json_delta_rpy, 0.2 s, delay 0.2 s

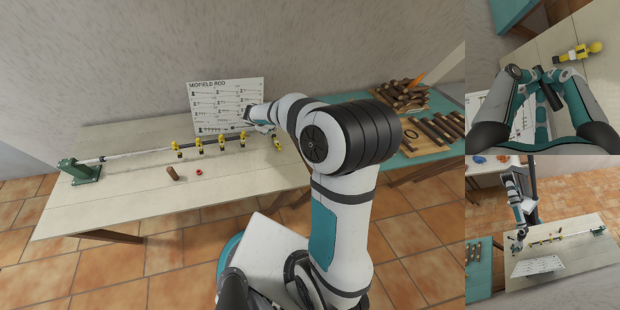R 613 326 954, 65 -19 -74, -56 54 -63, 24, tips 0 -18 145, 12 -4 144, 15 13 146, -16 15 145, -13 -4 144. Base. Camera 3 222 1563, 48 26 -84, 48 -88 0

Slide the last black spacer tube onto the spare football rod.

{"arm": {"position": {"x": -18.0, "y": 10.0, "z": -1.2}, "rotation": {"roll": -0.3, "pitch": 3.5, "yaw": -3.3}, "grip": 0.02, "index": {"index_x": -1.3, "index_y": 0.8, "index_z": -0.7}, "middle": {"middle_x": -1.1, "middle_y": -0.5, "middle_z": 0.2}, "ring": {"ring_x": 1.0, "ring_y": -1.5, "ring_z": 0.1}, "little": {"little_x": 1.3, "little_y": 0.8, "little_z": -0.7}}}
